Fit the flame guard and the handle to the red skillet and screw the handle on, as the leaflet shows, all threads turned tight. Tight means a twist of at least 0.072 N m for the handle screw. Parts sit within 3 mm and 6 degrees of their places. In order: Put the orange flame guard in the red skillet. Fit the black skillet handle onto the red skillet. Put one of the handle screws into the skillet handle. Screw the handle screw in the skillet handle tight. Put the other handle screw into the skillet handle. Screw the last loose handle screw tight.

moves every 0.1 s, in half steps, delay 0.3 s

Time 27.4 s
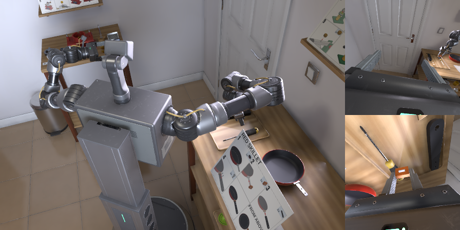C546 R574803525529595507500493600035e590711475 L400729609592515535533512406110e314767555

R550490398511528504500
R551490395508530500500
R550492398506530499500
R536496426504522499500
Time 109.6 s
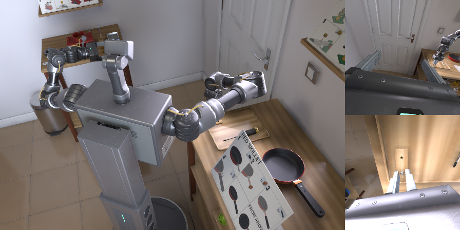C546 R534819545500600500546500411017e574722509 L400729609592515535534512407110e314767555

hold
hold
hold
hold
hold
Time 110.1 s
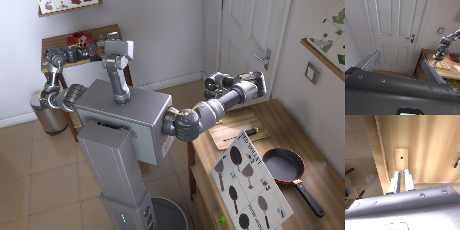C546 R534820545500600500546500411008e574722509 L400729609592515535534512407110e314767555

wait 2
R500490500
R500476500e502478500
R503458497e506466492
R511446493502498500500e510458483
R529442483503492497500
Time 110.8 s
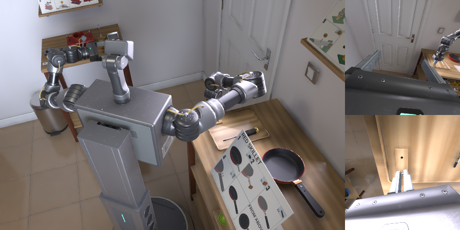C546 R534817545500600500546500411008e574720509 L400729609592515535534512407110e314767555

R546446471507486494500
R570458457508480492500
R586472447510474489500
R594482439511470487500
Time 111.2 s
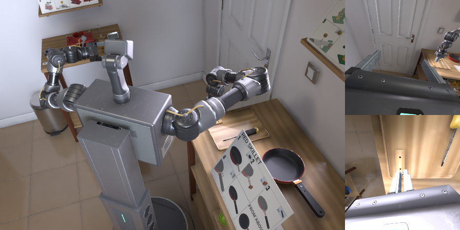C546 R539806542502600503550502414008e578712502 L400729609592515535534512407110e315767554

R598486436510470483500
R597490434506472482500e531496388
R595490432502470481500
R590490429499470480500
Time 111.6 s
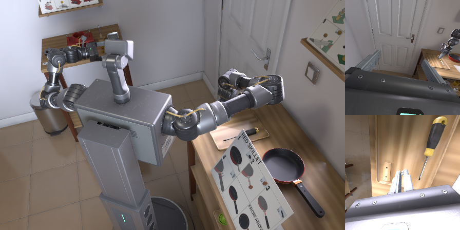C546 R558802531509599512567503426008e588710480 L400729609592515535533512406110e315767554

R591492423497470480500
R588494420493470481500
R587494416492470481500
R581494415488470484500
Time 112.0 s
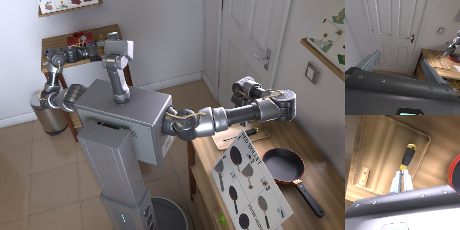C546 R577800516519597515581494441008e592712457 L400729609592515535534512406110e314767554

R575496410485470487500
R570496405484470492500
R565496402484470493500
R560500399483470498500
